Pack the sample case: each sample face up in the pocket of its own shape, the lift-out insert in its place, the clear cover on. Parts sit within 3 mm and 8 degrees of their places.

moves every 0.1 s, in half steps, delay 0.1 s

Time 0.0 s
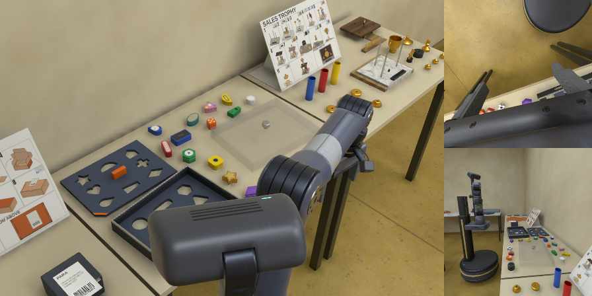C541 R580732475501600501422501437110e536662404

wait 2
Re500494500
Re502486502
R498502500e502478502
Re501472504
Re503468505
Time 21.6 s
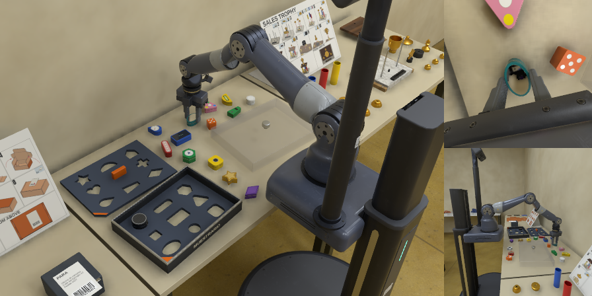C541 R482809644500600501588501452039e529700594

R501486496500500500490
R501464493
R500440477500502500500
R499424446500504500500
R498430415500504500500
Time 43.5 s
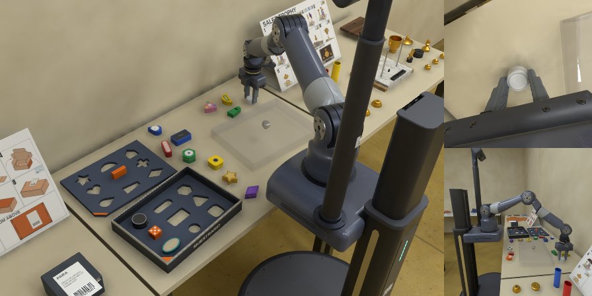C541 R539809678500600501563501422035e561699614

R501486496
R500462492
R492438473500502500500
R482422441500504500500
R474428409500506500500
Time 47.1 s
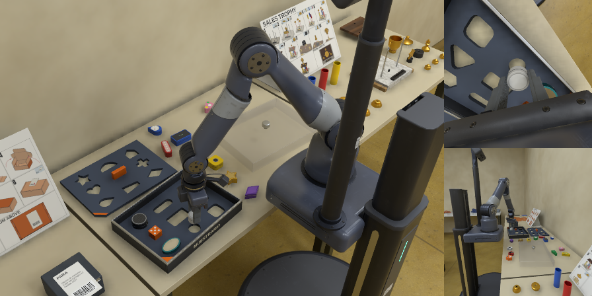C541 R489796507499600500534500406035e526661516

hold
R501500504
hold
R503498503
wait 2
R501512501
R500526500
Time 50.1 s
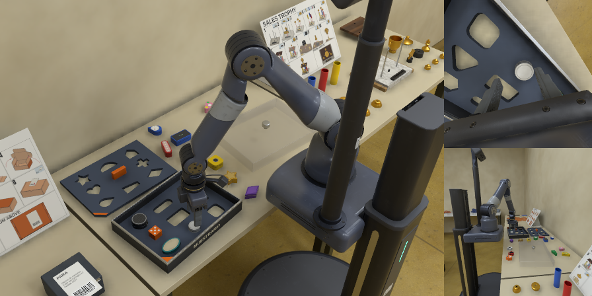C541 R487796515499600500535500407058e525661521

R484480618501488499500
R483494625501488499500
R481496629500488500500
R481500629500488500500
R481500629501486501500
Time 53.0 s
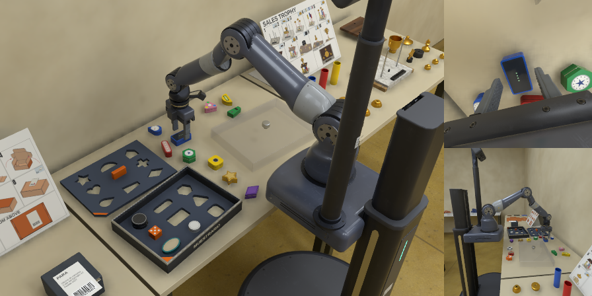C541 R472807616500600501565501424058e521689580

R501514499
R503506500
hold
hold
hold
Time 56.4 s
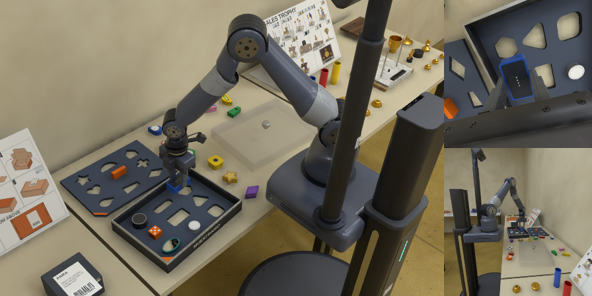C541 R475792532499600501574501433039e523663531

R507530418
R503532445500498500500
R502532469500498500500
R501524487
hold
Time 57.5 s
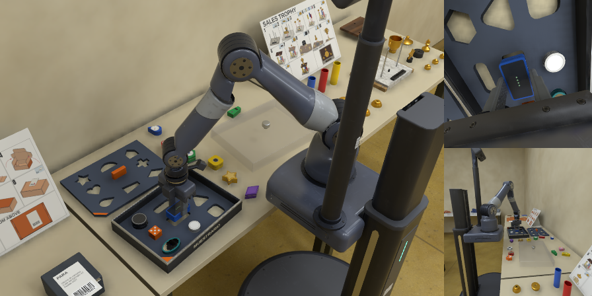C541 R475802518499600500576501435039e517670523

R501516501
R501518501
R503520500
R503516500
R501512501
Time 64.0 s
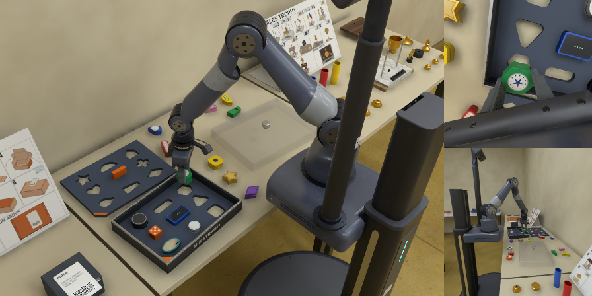C541 R479796548499600500482500402044e522664541

hold
hold
R500510503500502500500
R500524503
R500538503
R501540501500500500500
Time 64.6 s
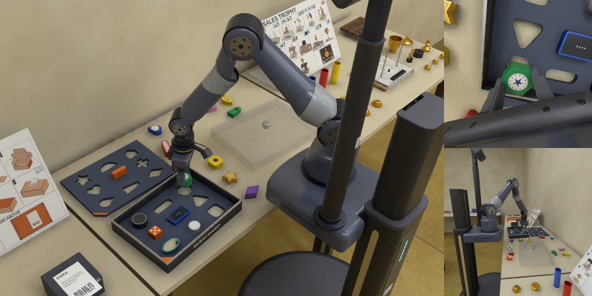C541 R479800549499600500481500402044e519668542

R503534500
R503524500
R501518501
R501514501
hold
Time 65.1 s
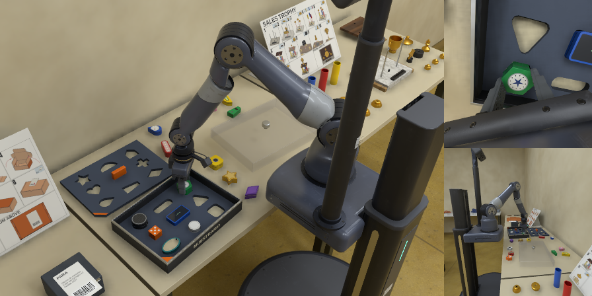C541 R479808549499600500481500402044e515673543

hold
hold
hold
R501500499500500500521
hold
hold
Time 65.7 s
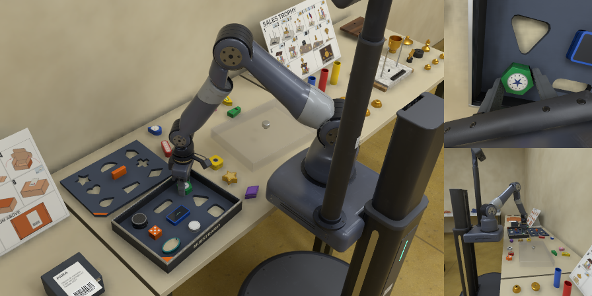C541 R478808548499600500481500402059e515673543

hold
hold
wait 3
R501486501
R501464501
R506446517500502500500
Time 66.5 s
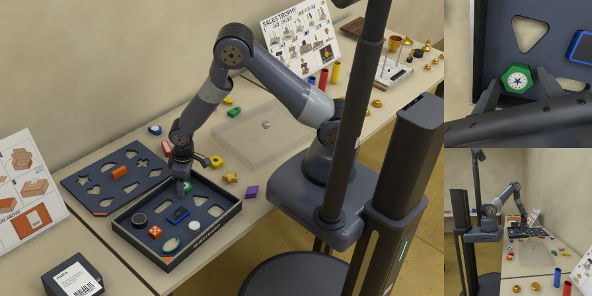C541 R478805549499600500481500402065e517671542

R509436545500506500500
R513446576500508500500
R517466603500510500500
R521486617500512500500
R519494621500514500500
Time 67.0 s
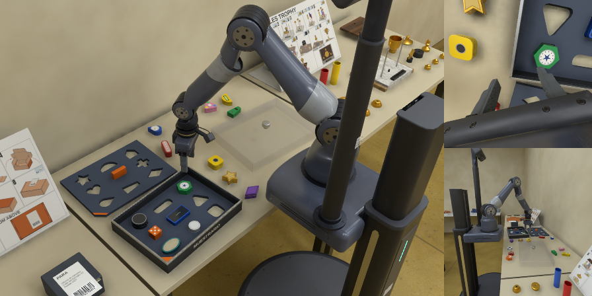C541 R482794570499600500473500404065e526664554

R521498620500514500500
R521498620500516500500
R521498620501516499500
R521500623503516500500
R521500620501514501500
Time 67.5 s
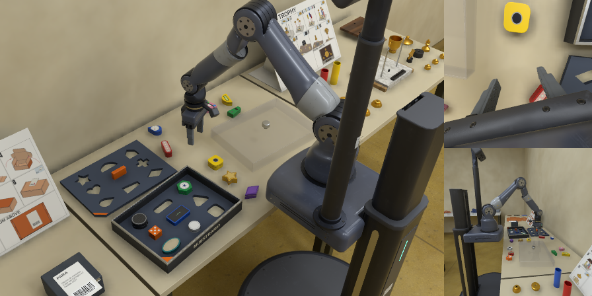C541 R487794604500600500460500409065e531669573

R519498618500514500500
R519498621501514499500
R521500620503514500500
R521502620501516501500
R521504620501514501500
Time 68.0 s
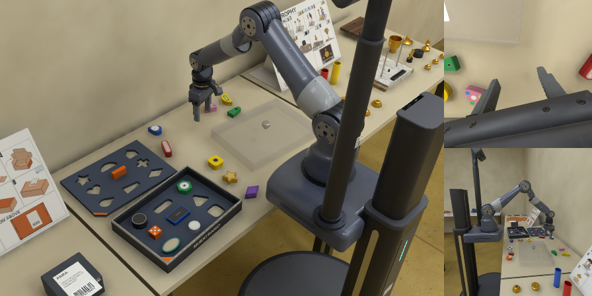C541 R493794637500600500447500415065e536679589

R519512616500512500500
R519520613501512499500
R516530590503510500500
R511536555501508501500
R505530524
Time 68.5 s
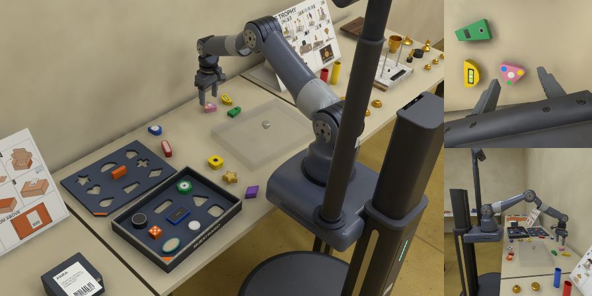C541 R497800662500600500439500421065e539698602

hold
hold
hold
hold
R500498500
R499498499
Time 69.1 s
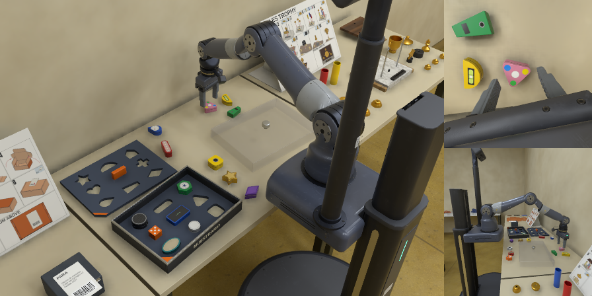C541 R497802663500600500439500421065e539700603

hold
hold
hold
R503508500
R504518499503502500500
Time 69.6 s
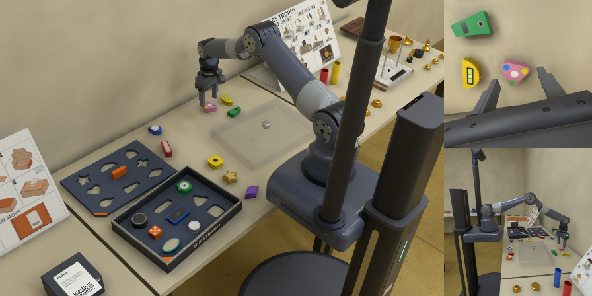C541 R497803663500600500439500421065e539701603

R504526499
R501526499500500500500
R501520499
R501512499
R501506499
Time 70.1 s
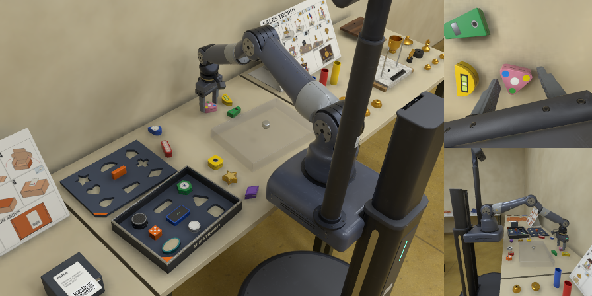C541 R497809663500600501438501421065e538705604

hold
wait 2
R501498499500500500460
R501498499500500500460
R500498500500500500460
R500498500501500501460
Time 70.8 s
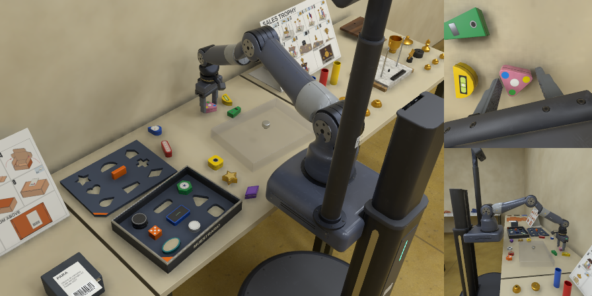C541 R497809663500600501438501421051e538705604

R501500499501500501460
R501500499500500500490
R503488497500500500490
R503464494500498500490
R501440476500494500500
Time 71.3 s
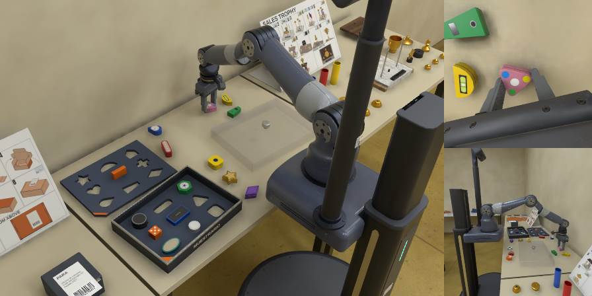C541 R497808663500600501439501421046e538702603

R498426445500492500500
R497428414500490500500
R498448393499488499500
R498470381499488499500
R496484374497488500500
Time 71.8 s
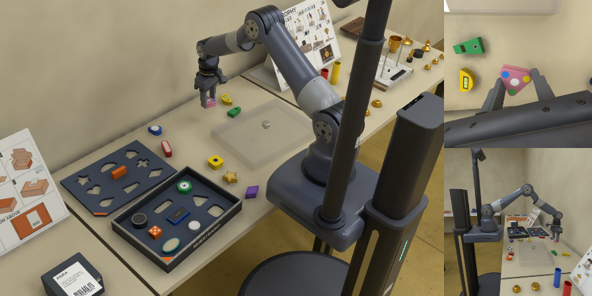C541 R496792643500600501446501416046e538677590

R496494374497486500500
R496498374500486500500
R498498376500486500500
R499496374499486501500
R498498376497486500500
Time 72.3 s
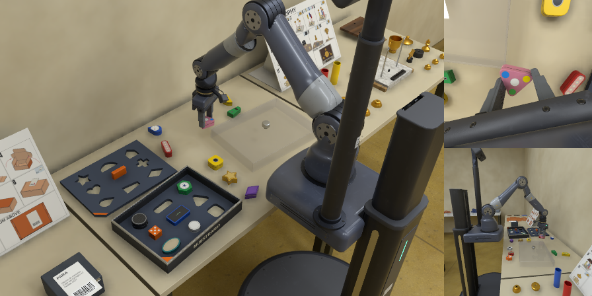C541 R495791609499600501457501410046e535665573

R498498376499486499500
R496498377500486500500
R498498376499486501500
R498498376499488501500
R496498377499488499500
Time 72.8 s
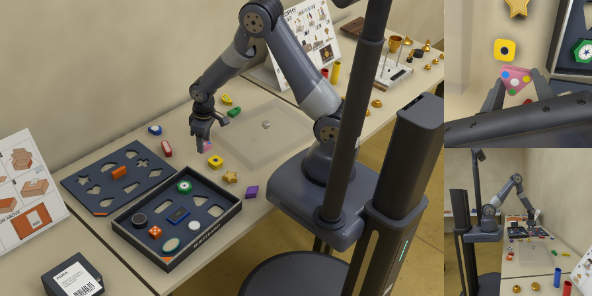C541 R493791575499600501469501405046e532658555

R496502377499488499500
R496504383499488501500
R497508394499490501500
R498512412497492500500
R500518436497494500500
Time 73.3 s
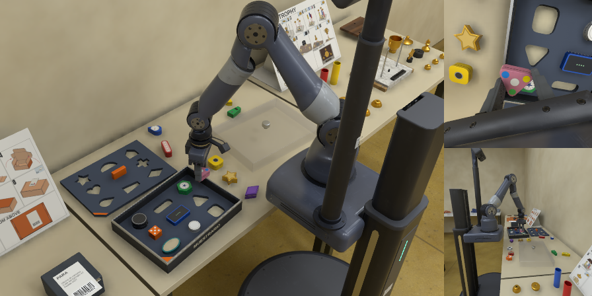C541 R492792543499600501479501402046e528657537

R499520460
R500516480500498500500
R500508492
hold
hold
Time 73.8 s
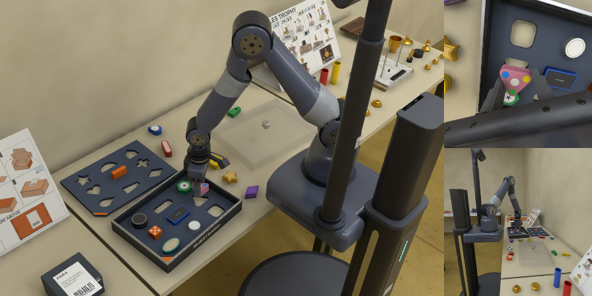C541 R491796535500600500482500402046e526660534

hold
hold
R503498503
hold
R503500503
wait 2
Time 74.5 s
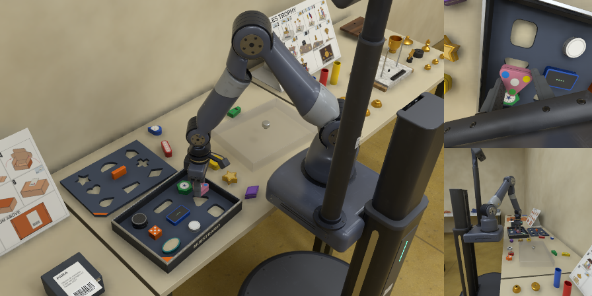C541 R492796536500600500482500402046e526660534

hold
R501510501499500501500
R501524501
R500536500
R500540500
R501534501
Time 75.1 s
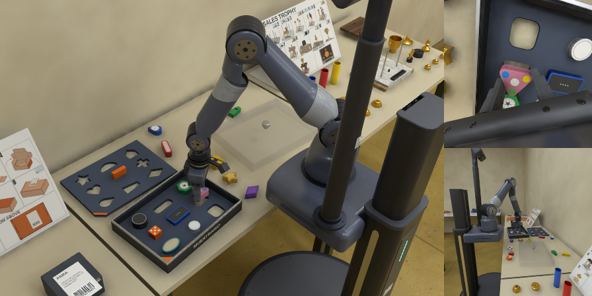C541 R491803536499600500482500402046e521665535

R501526501
R501518501
R503514500
hold
hold
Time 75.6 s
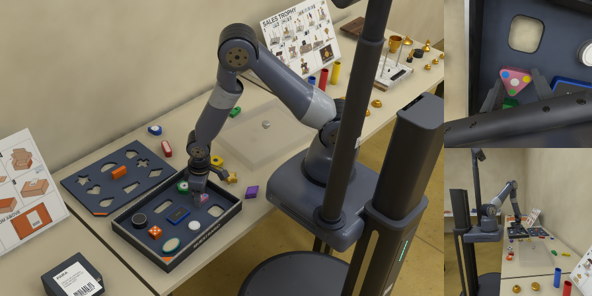C541 R491808536499600500482500402046e517669535

hold
hold
R503500500500502500518
hold
hold
hold
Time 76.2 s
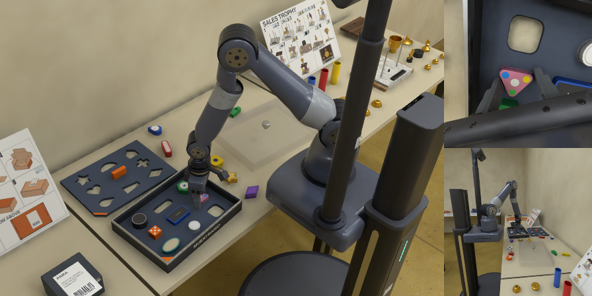C541 R491809536499600500481500402063e517669535

R501486501
R501466501
R506446517500506500500
R512436545500518500500
R521444576500528500500
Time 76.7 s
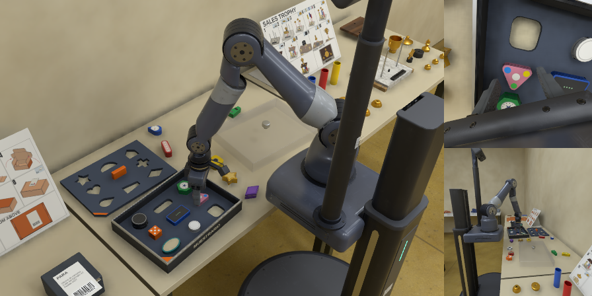C541 R492800538499600500477500403064e524661537

R529464600500536500500
R532484614500542500500
R532498617501544499500
R532510614501542499500
R532520608501538499500
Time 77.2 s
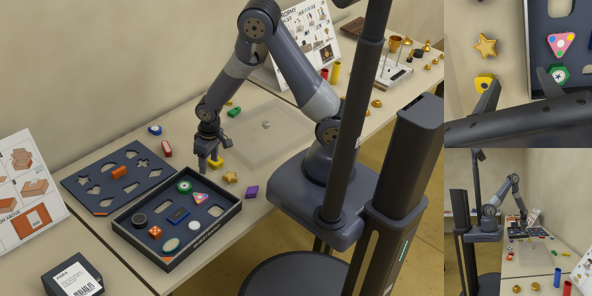C541 R499794567499600500444499417064e532658556

R526530586500530500500
R515538553501520501500
R508532524503512500500
R503516508
hold
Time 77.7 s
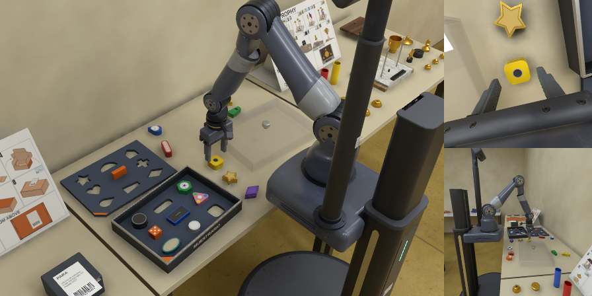C541 R504802583499600500428500430064e531665567

hold
hold
hold
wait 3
R501508499
R501520499
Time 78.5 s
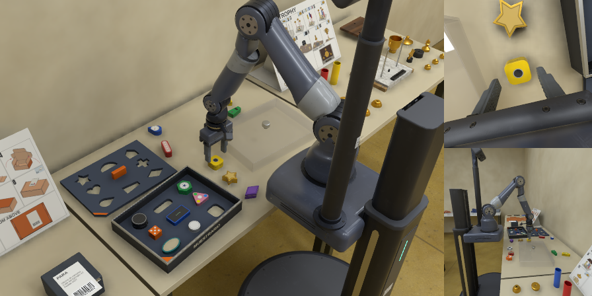C541 R504803583499600501428500430064e530665567

R501526499
R501526499
R501522499
R500514500
R503506500
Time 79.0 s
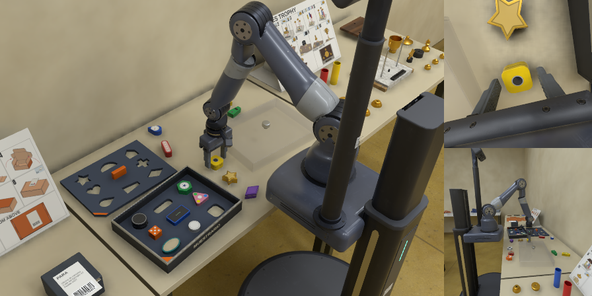C541 R504809583499600500428500430064e527670569

hold
hold
hold
R500500500500500500460
R500500500500500500460
R503498500500500500460
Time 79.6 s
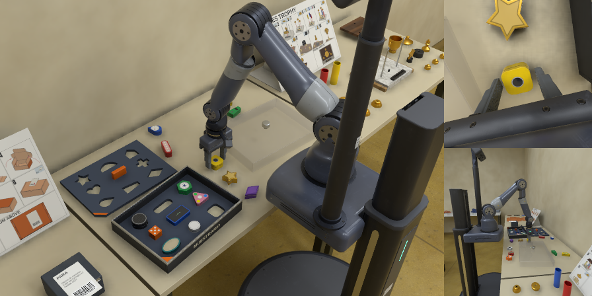C541 R504810583500600501428500430049e527670569

R503498500500500500460
R503498500499500501490
R500500500499500501490
R501486499500500500490
R501464496
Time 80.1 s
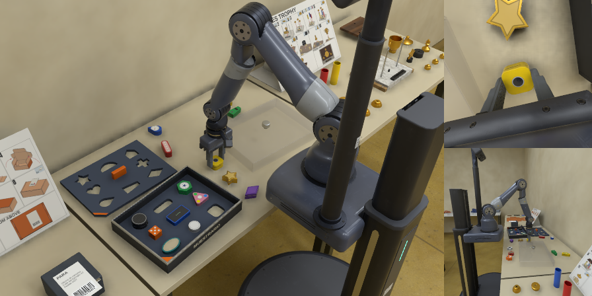C541 R504809583499600500428499430044e527670569

R504442479500498500500
R503426453500496500500
R503430422500496500500
R504448398500496500500
R503470384500494500500
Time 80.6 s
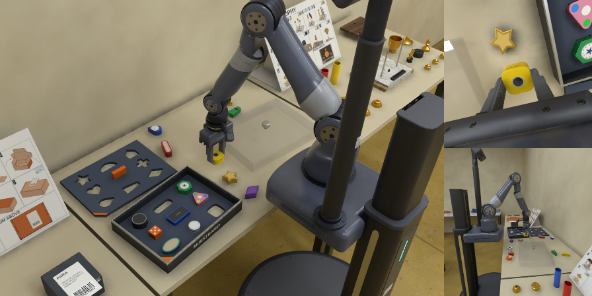C541 R504792567499600501430500428044e535656554

R505486380499494499500
R505498380497494500500
R504504387499496501500
R504508398499496501500
R503514414
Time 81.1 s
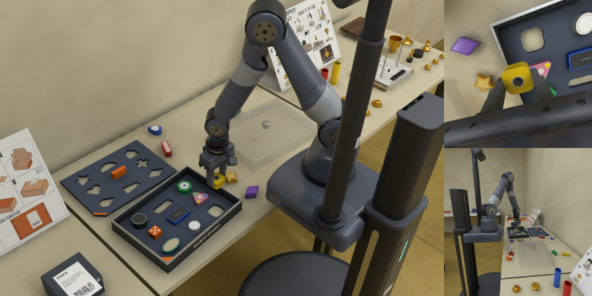C541 R505791536499600501434500425044e533653534

R503520436499498499500
R502522460
R501518482
R500508494499500501500
R501500499
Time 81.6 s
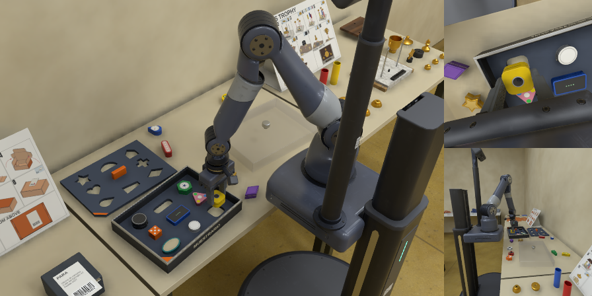C541 R505796526499600500435500424044e529656527

hold
hold
R501512501
R500524503
R500536503
R501542501
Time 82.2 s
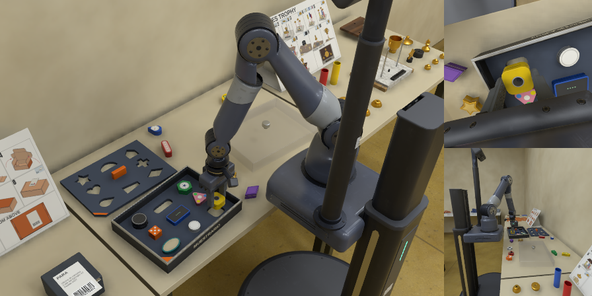C541 R504800526499600500435499424044e525660527

R501536501
R501526501
R501518501
R503514500
hold
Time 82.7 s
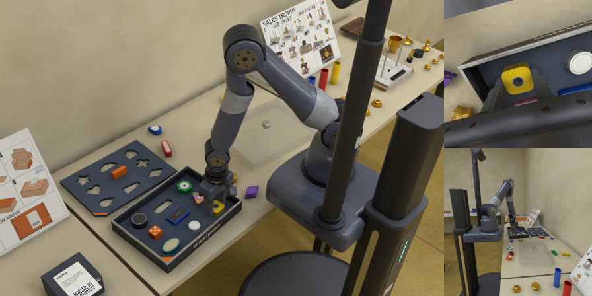C541 R505808526499600500435499424044e520666527

hold
R501498501
hold
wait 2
R501500501500500500510
R501500501500500500509
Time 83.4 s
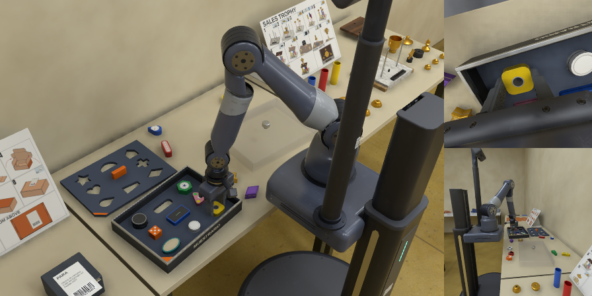C541 R505809526499600500435499424047e519667527

hold
hold
R501484499
R501458499
R490440519500502500500
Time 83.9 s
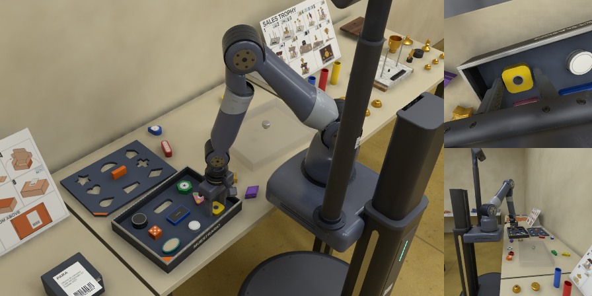C541 R504805526499600500435499424053e522663527

R473436551500508500500
R452450582500516500500
R438472602500520500500
R431488612500522500500
R433496613500522500500
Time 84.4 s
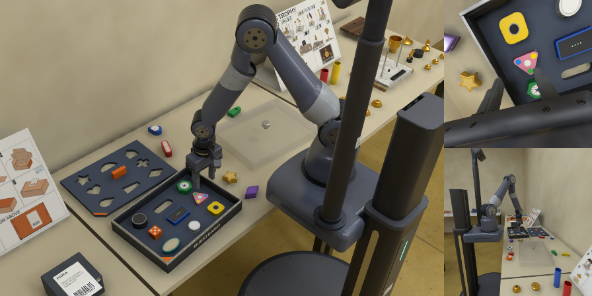C541 R491794548499600500425499434053e528659542

R431500614501522501500
R433500616501524501500
R433502616503524500500
R431504614501524499500
R431510612500522500500
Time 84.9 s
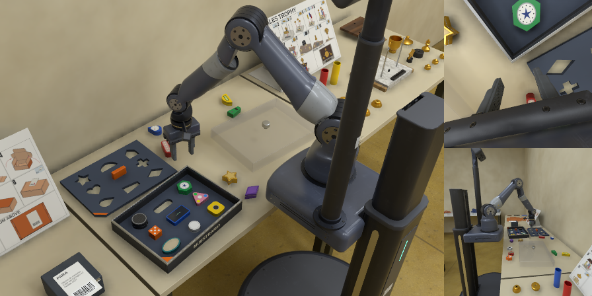C541 R473794579500600500412500452053e522670559

R434520612501520501500
R447528590501516501500
R467536557501512501500
R485532527501508501500
R496516510
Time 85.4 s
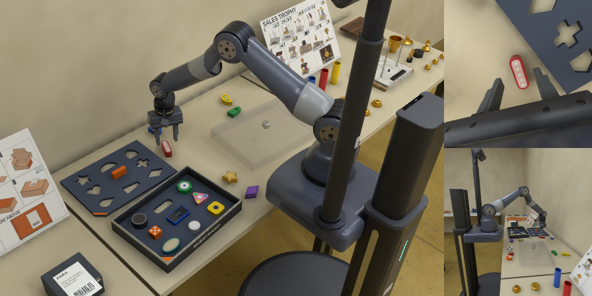C541 R460802599500600500406500465053e516686570

hold
hold
hold
R500508500501496501490
R500518500501494501500
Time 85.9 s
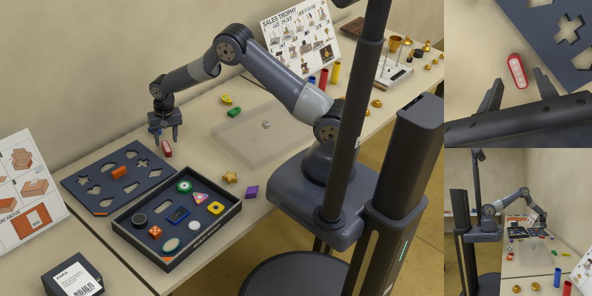C541 R460803600499600501407500464048e516687570

R500524500
R501524499
R501520499
R501512499
R503506500
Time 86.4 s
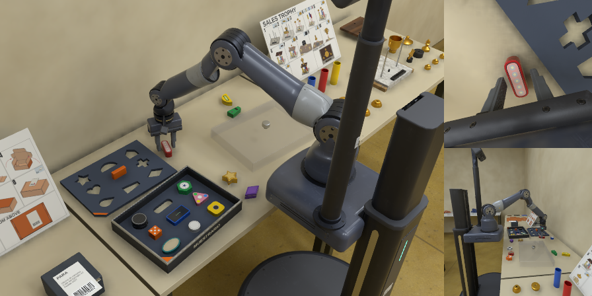C541 R460809600499600501407500463043e514691571

hold
hold
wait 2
R503498500500500500460
R503498500500500500460
R503498500499500501460
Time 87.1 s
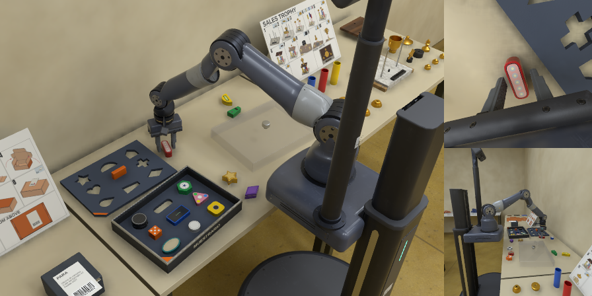C541 R460809600499600501407500463033e514691571

R501498499499500501467
hold
hold
R501494501
R503476500500502500500
